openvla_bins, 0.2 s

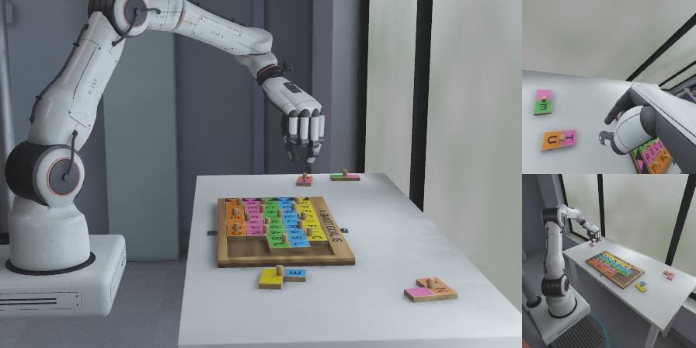R 98 -42 1863, 1 98 21, 75 13 -65, 7, tips 21 46 176, 22 87 178, 9 62 105, -14 57 94, -30 55 84. Base. Camera 448, 0 -98 -22

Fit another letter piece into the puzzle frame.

132 124 166 128 128 128 13 128 128 128 128 128 128 128 128 128 128 128 128 128 128 128 128 128 128
